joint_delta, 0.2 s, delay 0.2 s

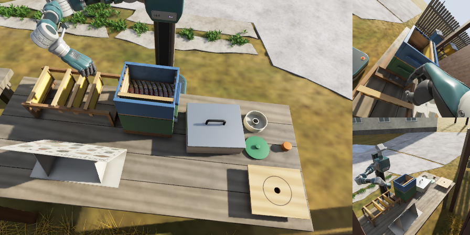R joints 84 65 -71 85 118 -85 -60, 525 -276 289, 0 0 -100, 13 99 0, 12, tips 14 27 124, 21 62 125, 7 45 62, -10 43 56, -22 42 51. Torso joints 620. Base. Camera 1139 140 1052, -50 0 -87, -9 99 5

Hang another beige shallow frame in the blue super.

R413512460467510536330500t500500500i500501500m500499501r500500500l500500500 T499 B500500500
